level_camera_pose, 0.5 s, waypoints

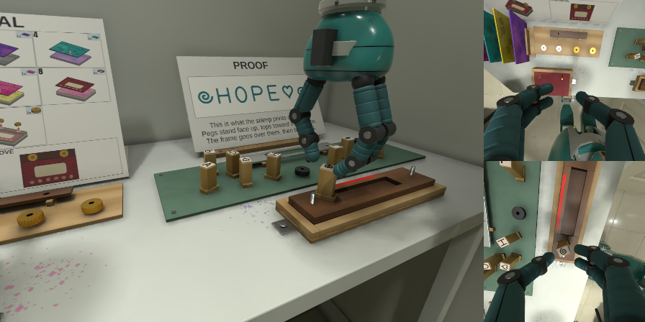R 106 103 268, 1 100 0, 61 0 -80, 29, tips 0 -24 146, 12 23 146, -12 23 147. L -265 -68 153, 0 100 0, 91 0 42, 34, tips 0 26 145, 12 -25 146, -12 -25 146. Base. Camera 989, 0 38 92, 100 0 0
R526526317501600500561500420029t500500500i500500500m500500500 L434483288500600500591500542034t500500500i500500500m500500500 B500500500

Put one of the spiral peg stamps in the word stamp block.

R526531317501600500560500420030i500499500 Lt500499500
